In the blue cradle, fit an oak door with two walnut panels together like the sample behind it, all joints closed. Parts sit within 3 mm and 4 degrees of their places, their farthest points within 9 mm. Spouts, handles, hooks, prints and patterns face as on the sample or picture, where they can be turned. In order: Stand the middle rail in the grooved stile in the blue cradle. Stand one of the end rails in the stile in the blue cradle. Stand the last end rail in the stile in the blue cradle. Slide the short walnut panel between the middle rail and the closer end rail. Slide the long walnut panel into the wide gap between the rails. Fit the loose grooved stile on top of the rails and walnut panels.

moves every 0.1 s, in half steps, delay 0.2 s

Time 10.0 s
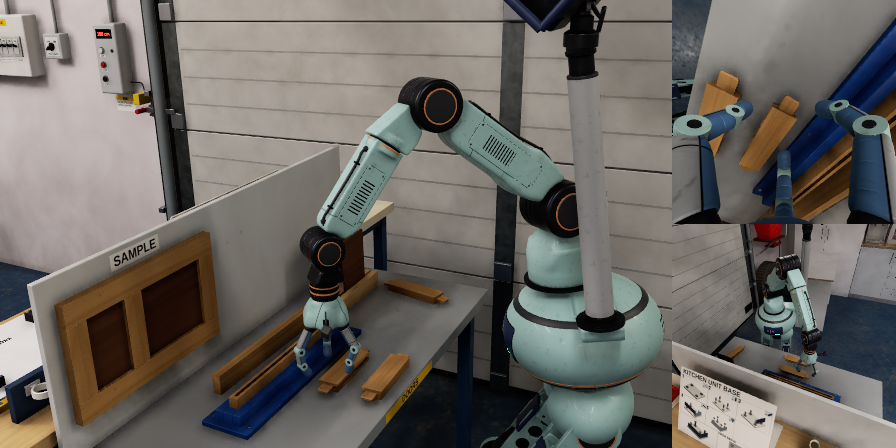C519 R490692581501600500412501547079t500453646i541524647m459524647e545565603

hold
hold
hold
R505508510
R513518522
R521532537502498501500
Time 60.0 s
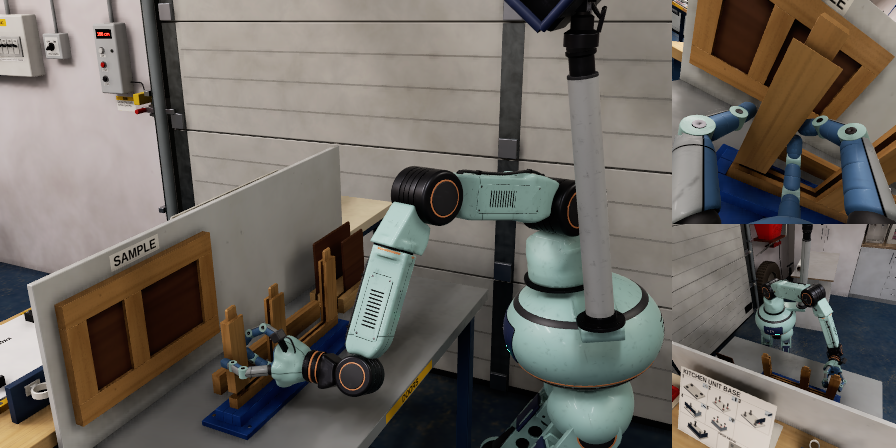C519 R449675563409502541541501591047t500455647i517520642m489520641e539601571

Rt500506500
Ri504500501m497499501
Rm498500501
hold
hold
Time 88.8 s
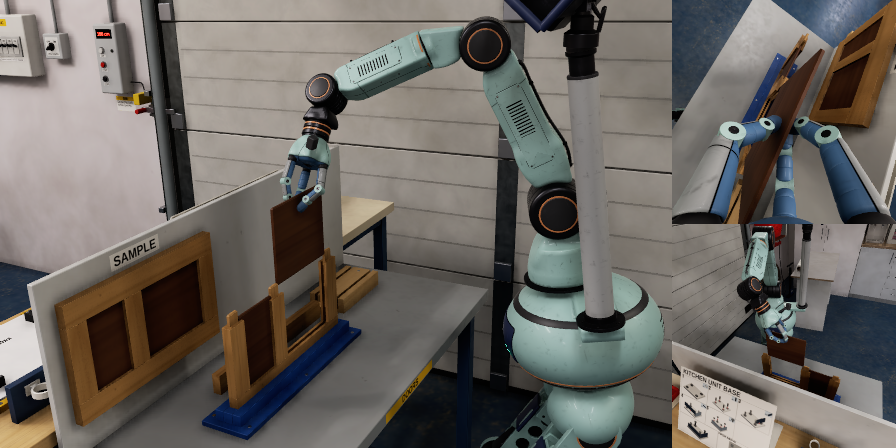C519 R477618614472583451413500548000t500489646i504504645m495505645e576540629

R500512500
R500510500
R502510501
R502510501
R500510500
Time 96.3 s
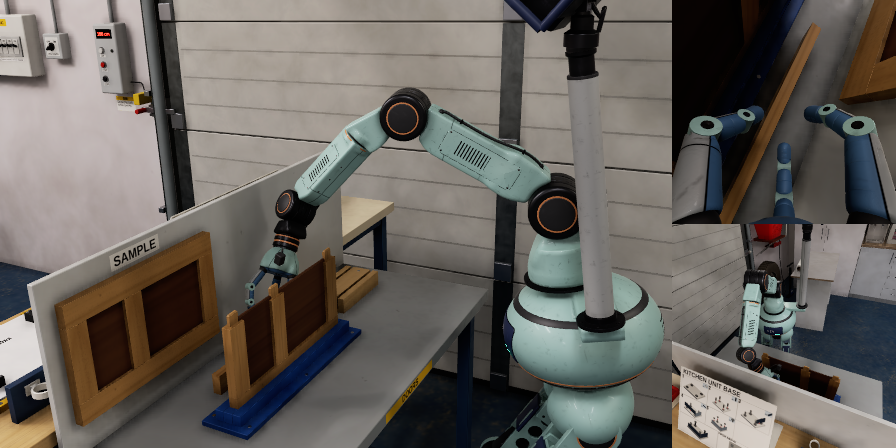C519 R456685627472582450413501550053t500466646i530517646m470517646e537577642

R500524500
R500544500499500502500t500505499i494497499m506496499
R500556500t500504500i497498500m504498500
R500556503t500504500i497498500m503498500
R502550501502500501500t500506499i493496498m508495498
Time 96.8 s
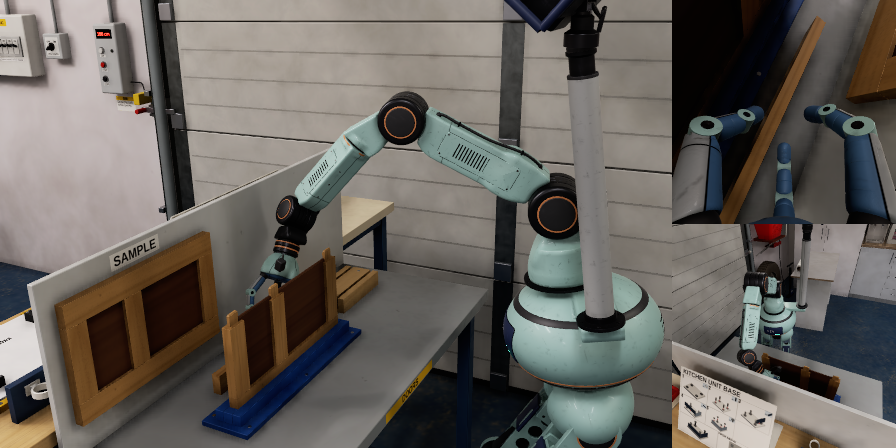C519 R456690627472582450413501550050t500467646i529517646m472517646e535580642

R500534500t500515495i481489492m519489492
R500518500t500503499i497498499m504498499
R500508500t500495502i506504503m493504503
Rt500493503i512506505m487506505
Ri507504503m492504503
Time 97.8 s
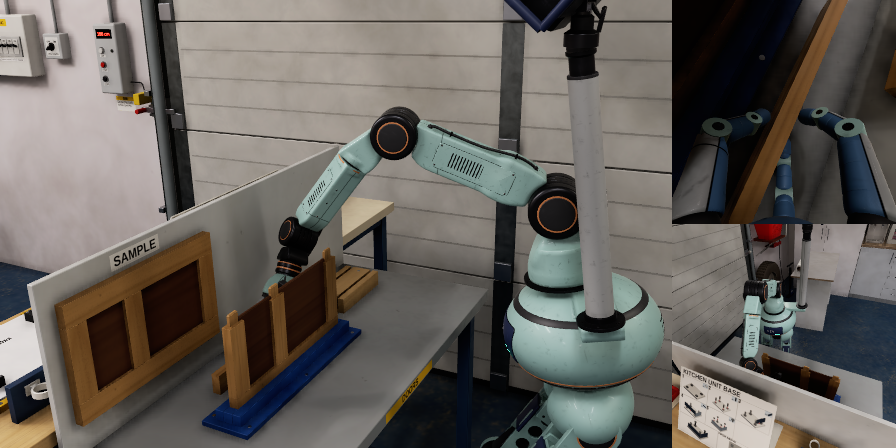C519 R456702627471582450413500550032t500476647i521513647m479512648e531587643

Rt500528482i470480475m530479474
Rt500534477i468478470m532477470
Rt500535475i478479478m521478478
Rt500537474i478477478m522476478
Rt500535477i473478474m527478473
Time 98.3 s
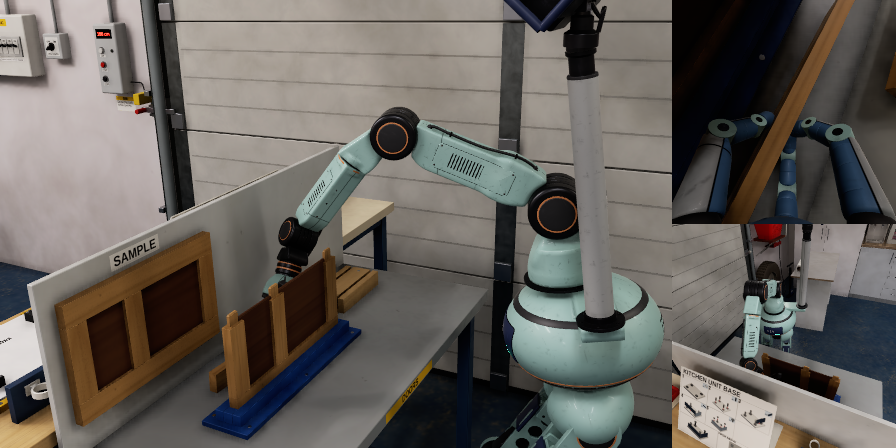C519 R456702627471582450413500550012t500480646i506510641m495510641e531588643

Ri473478473m527477472
hold
hold
R500488500
R500476500499498502500
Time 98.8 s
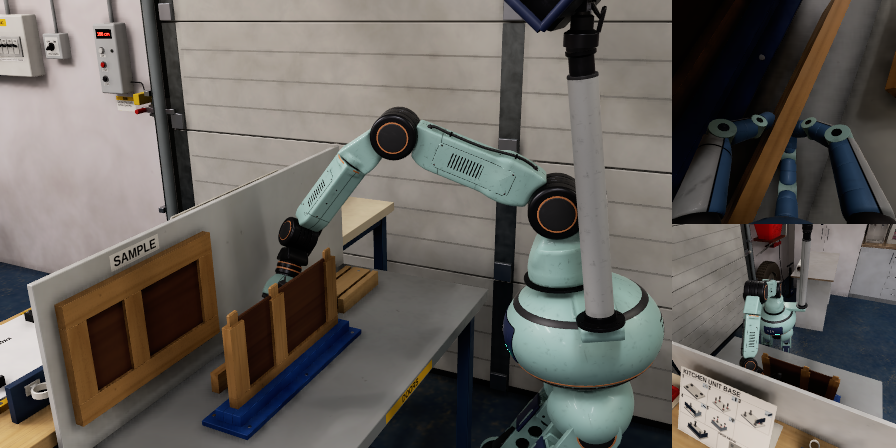C519 R456702627471582450413500550012t500481646i506510642m495510642e531588643

R499454502498496506500
R499432502495494509500
R497412503492490515500
R496402502491488522500
R493396499490486526500
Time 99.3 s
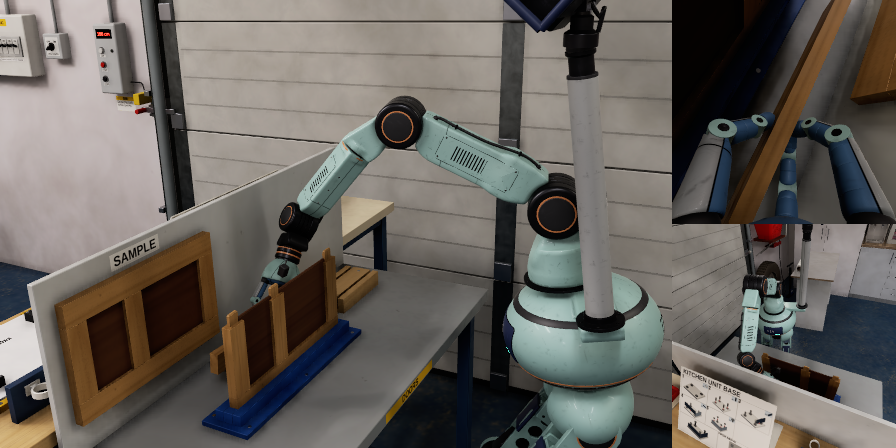C519 R455690627469579447411496546012t500481646i506510642m495510642e534582643

R494396495490484529500
R499396489492484530500
R502398483492484530500
R507402474490484529500
R511404467490482529500
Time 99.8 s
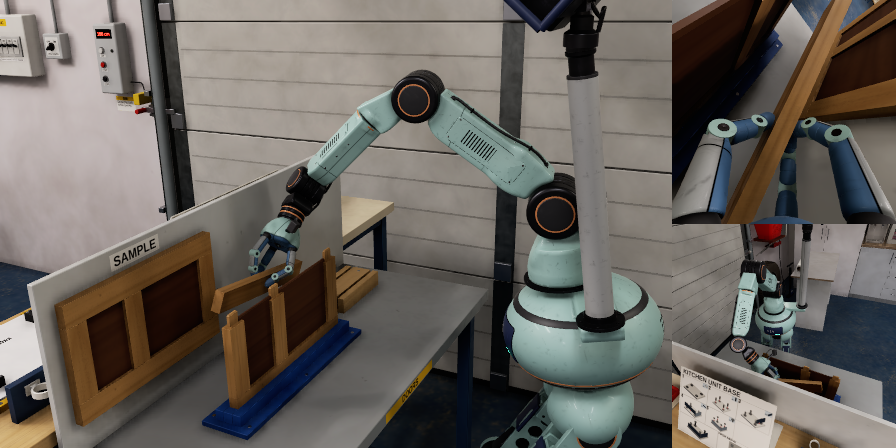C519 R454661625458564436410476535012t500481646i506510642m495510642e544568644

R516406458491482532500
R520412451491482532500
R522418442489480530500t500534478i474477472
R521424436489478530500
R520434435490480529500
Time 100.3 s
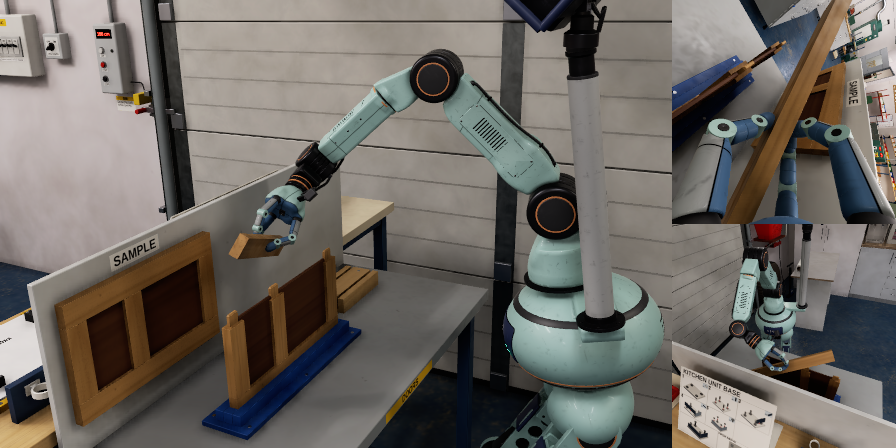C519 R458635613454545424415452523012t500481646i506510642m495510642e553557640

R518438431489480530500i474478473
R515444428488480529500
R511446424488480529500
R506452423488480532500
R502458425488480532500
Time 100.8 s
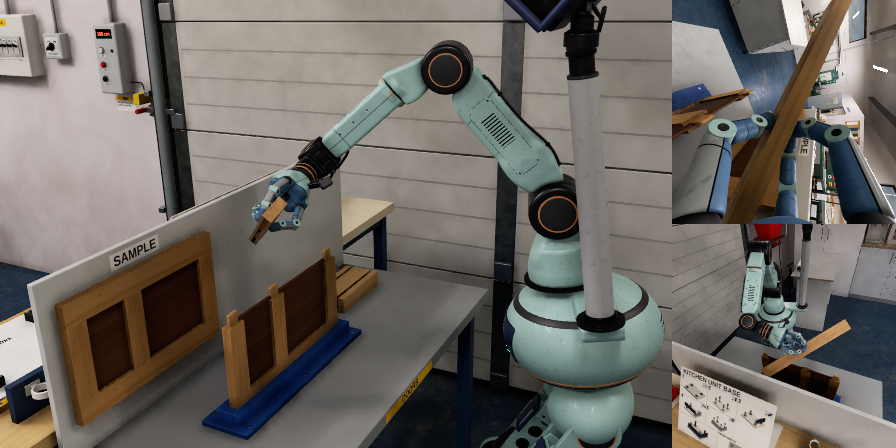C519 R463617594459524412428432514012t500480646i506510642m495510642e558552635

R497464425486482531500
R491466425486484531500
R487470427486484531500
R484472427485484532500
R482476433486486531500
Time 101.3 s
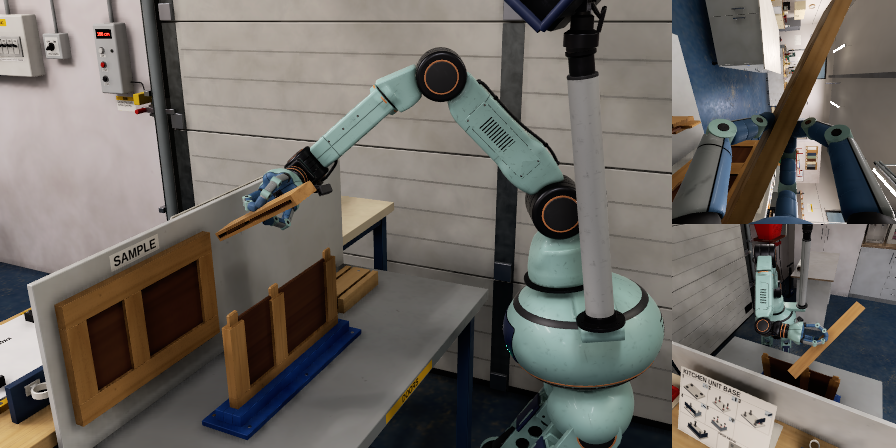C519 R463606573471503404449415513012t500480646i506510642m495510642e553554629

R479476436485488532500
R480478445486492531500
R481480449487492526500
R488484465491494519500
R493490481494498513500
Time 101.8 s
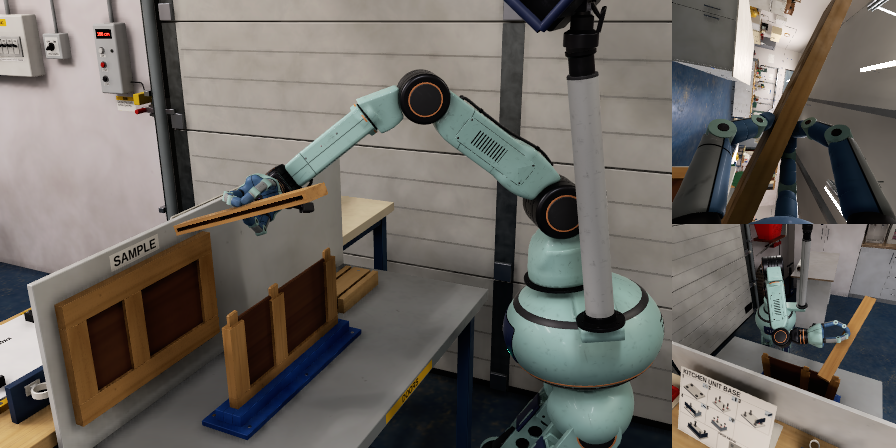C519 R458599555485484402474405520012t500480646i506510642m495510642e543564622

R499494492
hold
hold
hold
R499498502503502500500
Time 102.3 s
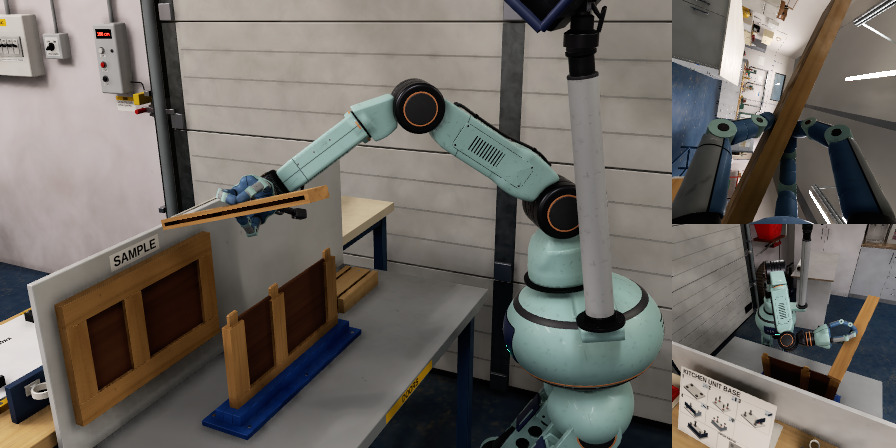C519 R457597551488479403481404523012t500480646i506510642m495510642e540568619

R499498504508504499500
R499496507518508500500
R498494509526510501500
R498492509528512501500
R496492510533516502500
R494492510533516505500
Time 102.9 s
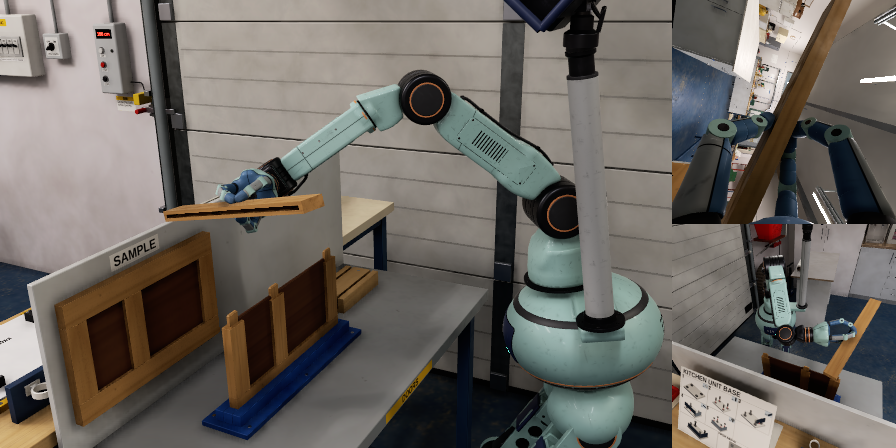C519 R456597552483491402482402512012t500480646i506510642m495510642e544563620

R494492510534516506500
R492494509533516508500
R492492509533516508500
R492494509530518508500
R494494510530518511500
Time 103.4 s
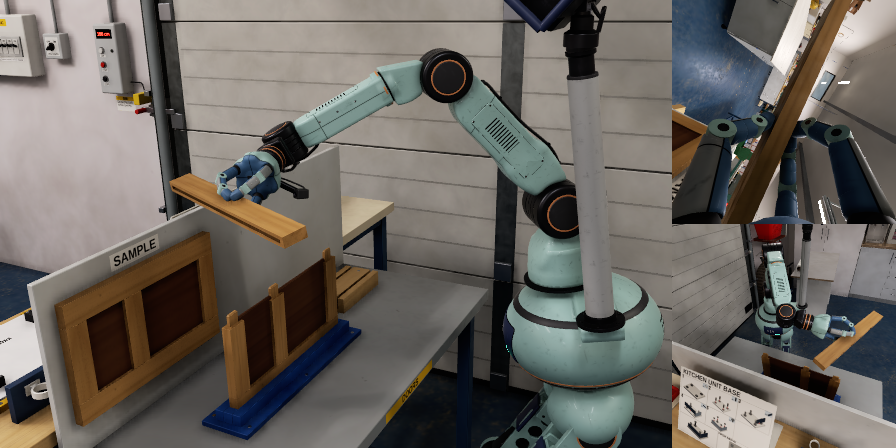C519 R453596555467522408488403481012t500480646i506510642m495510642e556552620

R495494509532516512500
R492494509532518512500
R492494509531518514500
R492494509529516515500
R492494509528516517500
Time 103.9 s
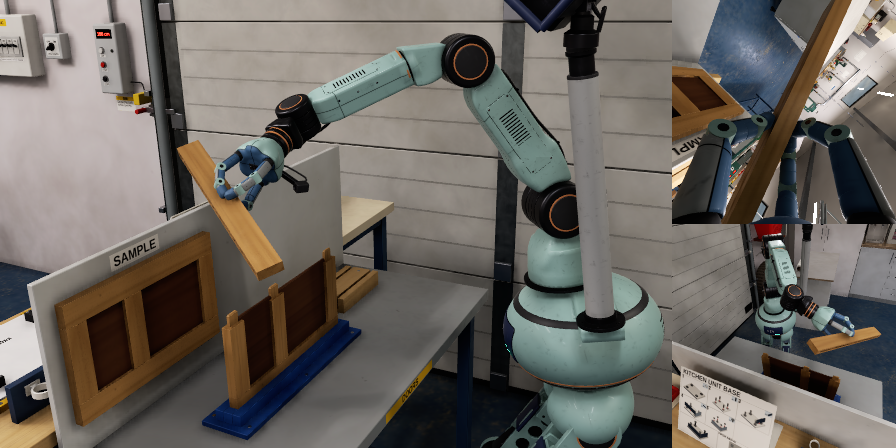C519 R451595558451541423492410457012t500480646i506510642m495510642e564546619

R492498509527516518500
R495496509528516519500
R495496512528516519500
R495494512526516522500
R495496512526514522500
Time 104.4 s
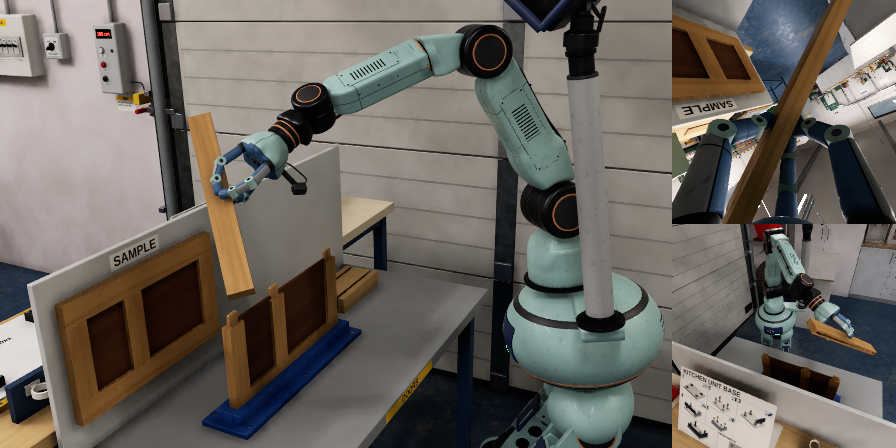C519 R448595561433549444498424435012t500480646i506510642m495510642e571542617

R497496513524514524500
R500498516524512524500
R504498517523510525500
R505496515523510528500
R508494512522506530500
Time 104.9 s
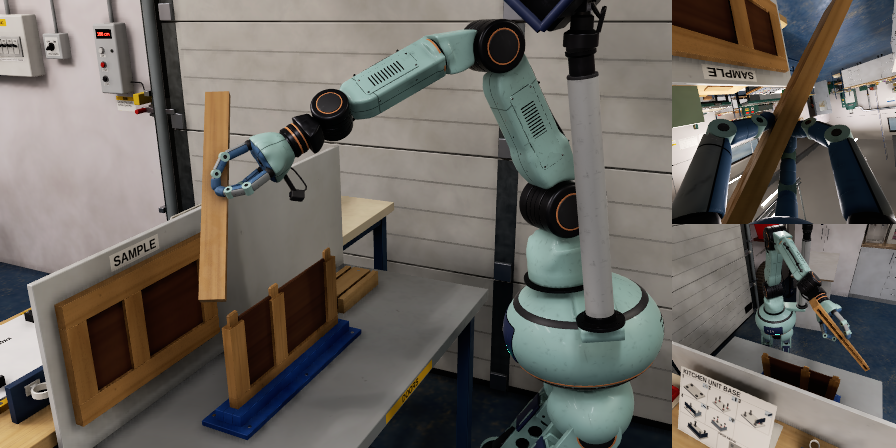C519 R446594565417543466503441419012t500481646i506510642m495510642e576540615

R511494512522504530500
R512496513520504531500
R514496512519502530500
R515496510518500531500
R515496510516498533500
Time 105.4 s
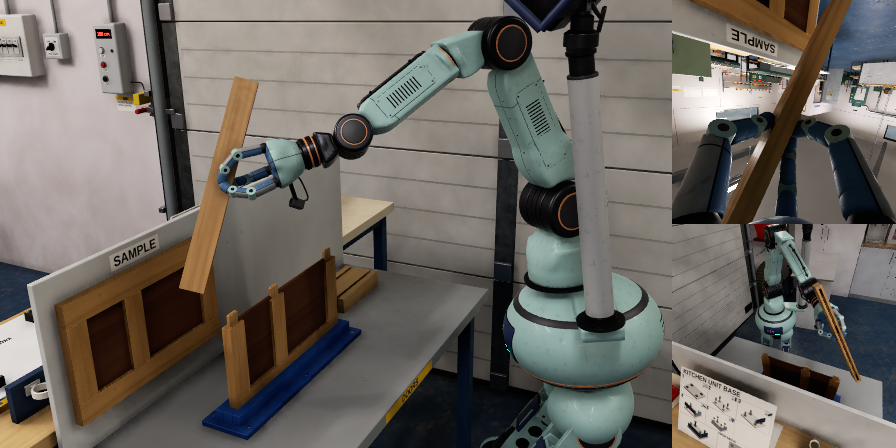C519 R448592570405524478512462408012t500481646i506510642m495510642e579539615

R515496510515496534500
R516494509512494535500
R518494510511490533500
R518494510509490532500
R521492513506490529500
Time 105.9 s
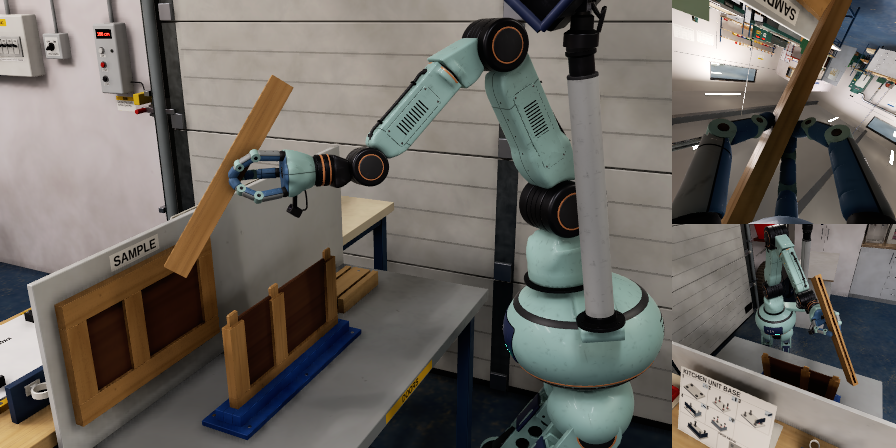C519 R452590572403496477524481405012t500481646i506510642m495510642e577540614

R522490517504492525500
R521490516501494517500
R514492512501496508500
R508494507
hold
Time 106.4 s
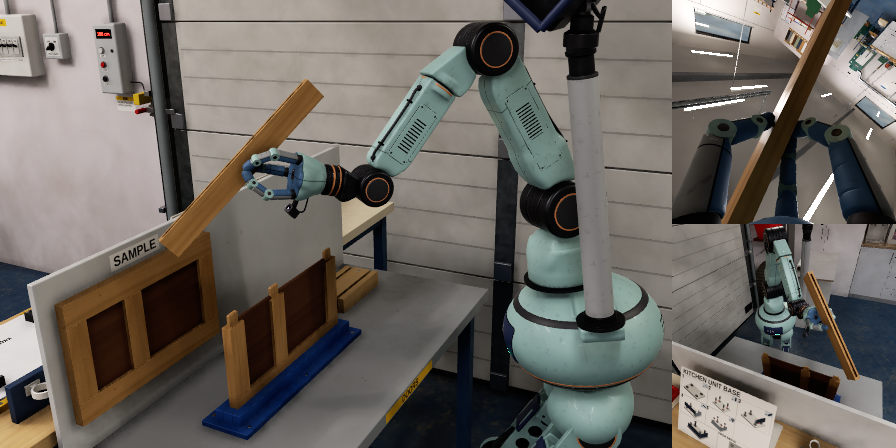C519 R458587576409475468535493406012t500481646i506510642m495510642e573541616

hold
hold
R499502502503502497500
R499506504509502492500
R498512506516502485500
R496518507521502479500
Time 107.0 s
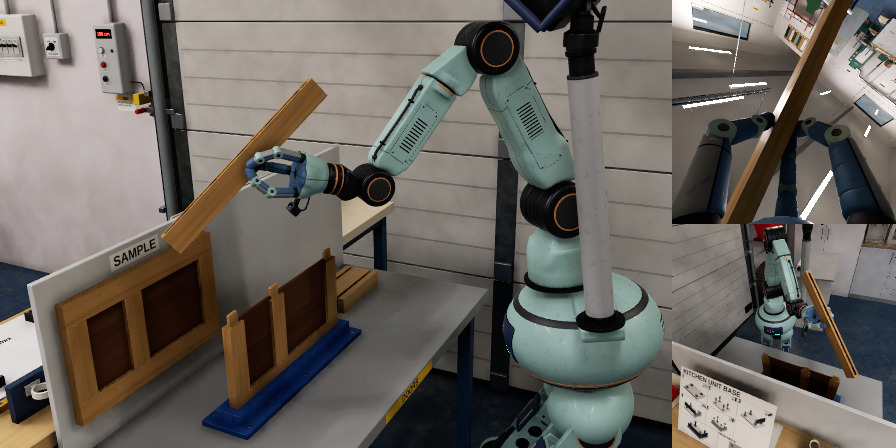C519 R459587577409475468535494406012t500481646i506510642m495510642e574541616

R495522509527502476500
R494524510528502474500
R492524509530500475500
R492524509530500475500
R492522512528500474500
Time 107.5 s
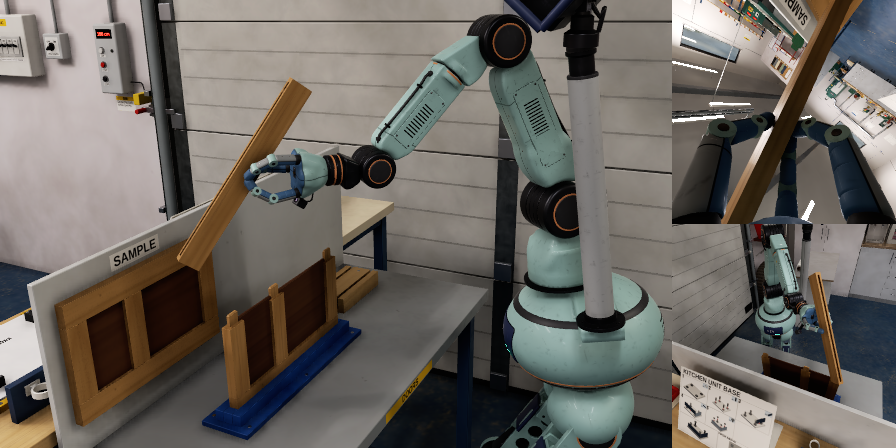C519 R457593579406500466533508406012t500481646i506510642m495510642e581538619

R494522510528500474500
R494524510530498475500
R495524509531498474500
R496522510528498474500
R498522509527498476500
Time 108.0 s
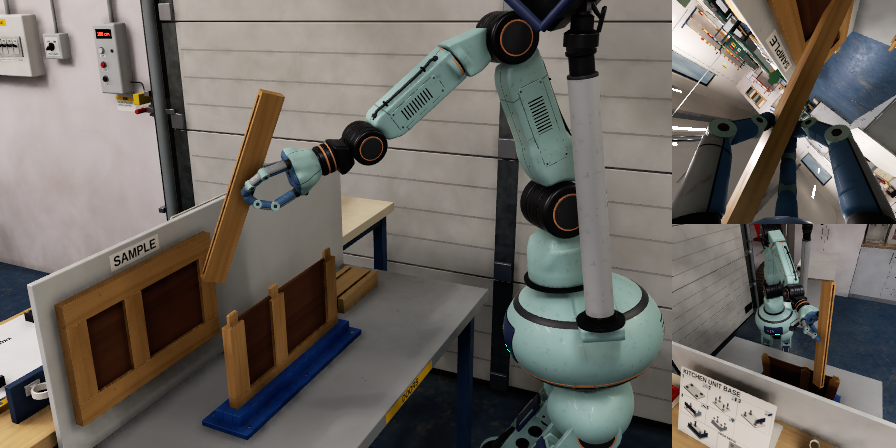C519 R455601581410531470539525411012t500481646i506510642m495510642e584537620

R498524511528498474500
R499524510528496474500
R499522510528496474500
R502524510528496474500
R502524510527496473500
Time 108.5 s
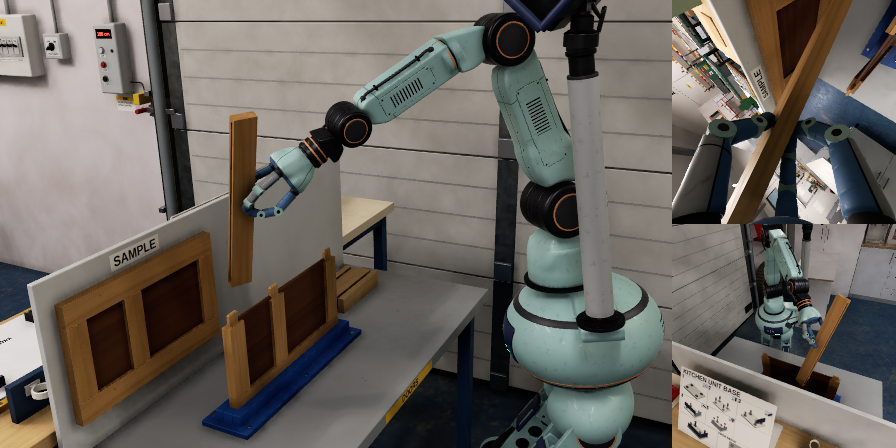C519 R455608585422559480548538421012t500481646i506510642m495510642e581538619

R502522510527494473500
R505524510527494473500
R505524510525496471500
R506522508525496471500
R506522508524496473500
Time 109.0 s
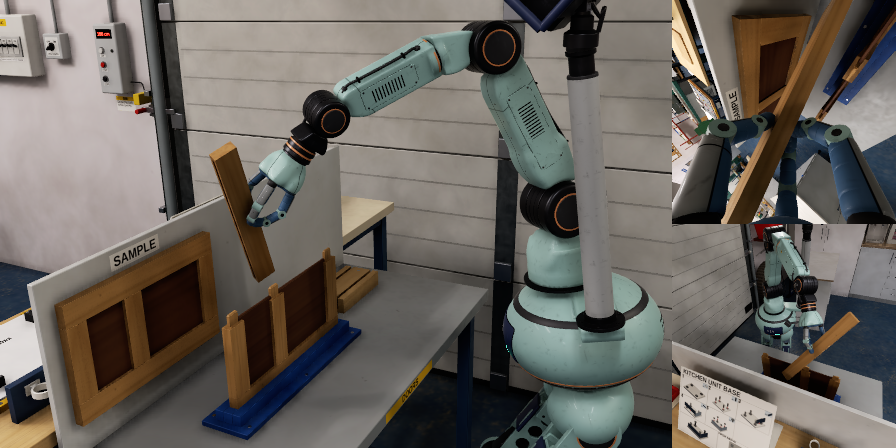C519 R456616588440580495563542434012t500481646i506510642m495510642e574541616

R508522509525496471500
R509522508524496470500
R509522508524498470500
R509522508524498470500
R509524508522498469500
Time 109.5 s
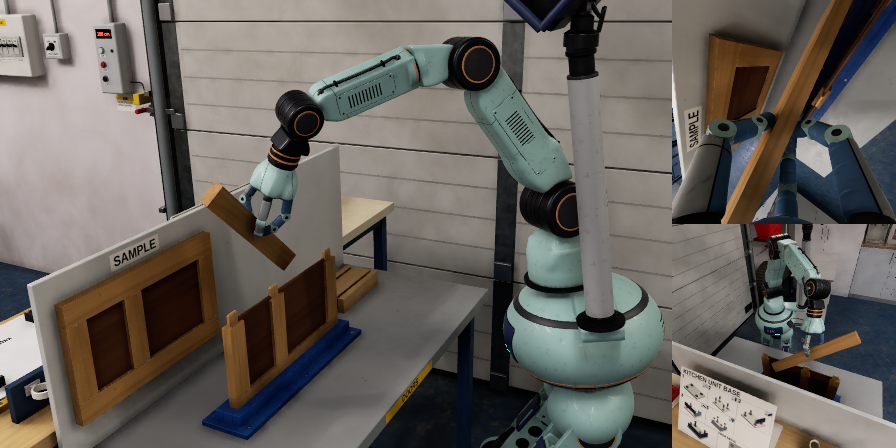C519 R459622591464592513576537447012t500481646i505510642m495510642e562548610

R511524509521500468500
R512524508521500468500
R513524506521500468500
R513524506521502468500
R513526509519504469500
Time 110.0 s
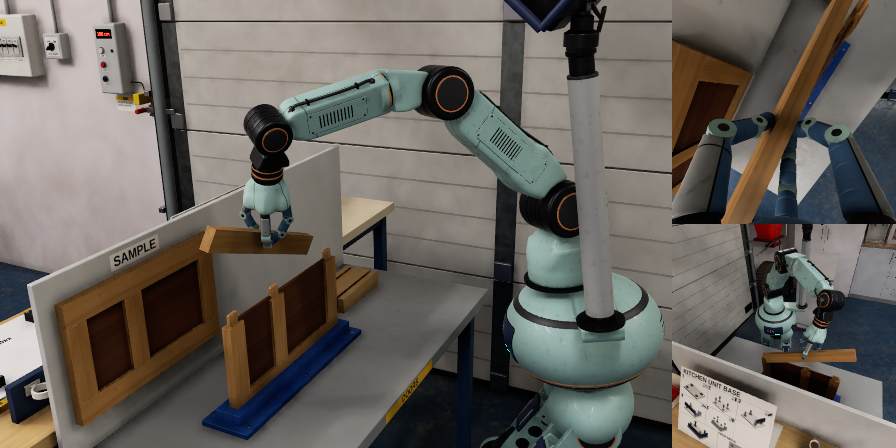C519 R463629594492594533586523454012t500481646i505510642m495510642e548561603

R516532509516506469500
R519538512515506471500
R518536510511504478500
R513528506508502485500
R507514504
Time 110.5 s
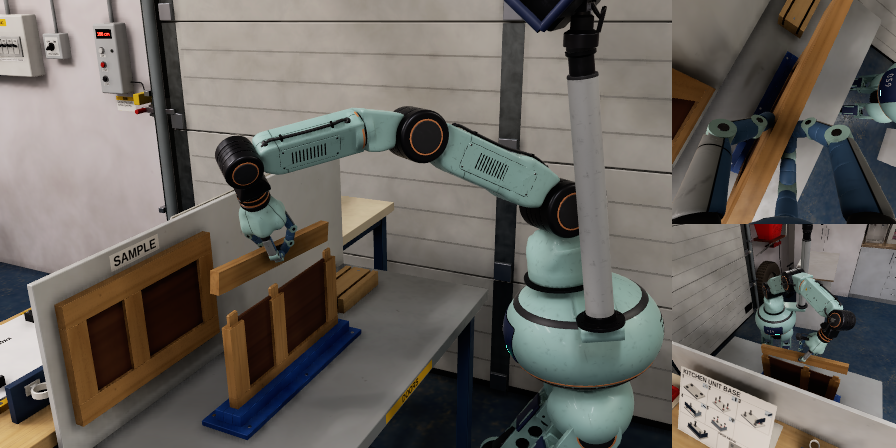C519 R468637597521586548588505453012t500481646i505510642m495510642e536580597

hold
R500500500
hold
hold
R503500500
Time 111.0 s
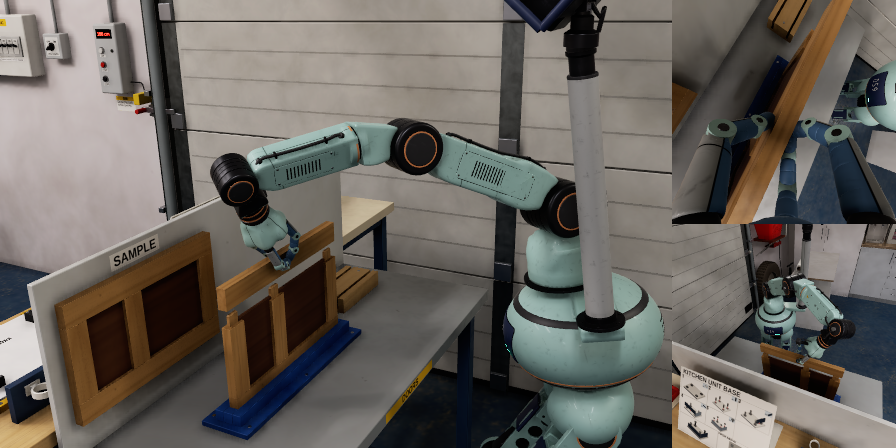C519 R469641598526582550588501453012t500481646i505510642m495510642e534584596

R503502500498498499500
R502506501
R502508501
R502510501
R500510500
